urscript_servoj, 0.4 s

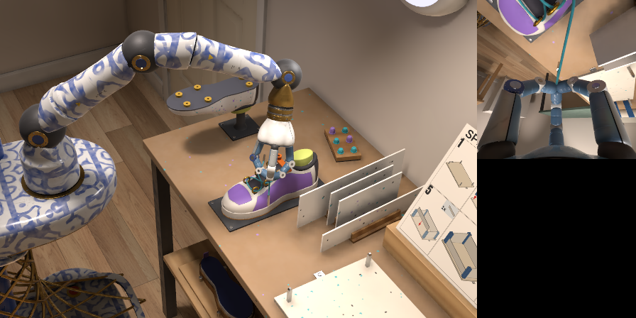R joints 27 44 1 62 -25 82 41, 509 -339 165, -28 -32 -90, 49 -86 15, 0, tips 0 -8 133, 7 4 134, -5 2 134. Torso joints 466. Base. Camera -128 -1460 1313, 34 69 -65, 90 -43 2
servoj([0.4690, 0.7624, 0.0160, 1.0833, -0.4419, 1.4341, 0.7138])
rq_move(255)
set_thumb([0.000, -0.008, 0.133])
set_index([0.007, 0.004, 0.134])
set_middle([-0.005, 0.002, 0.134])
set_torso([0.466])
set_base([0.000, 0.000, 0.0000])

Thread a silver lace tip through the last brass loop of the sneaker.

servoj([0.4842, 0.7450, 0.0068, 1.0916, -0.4491, 1.4345, 0.6930])
set_thumb([0.000, -0.003, 0.130])
set_index([-0.001, -0.001, 0.128])
set_middle([0.002, -0.002, 0.129])
set_base([0.000, 0.000, 0.0001])
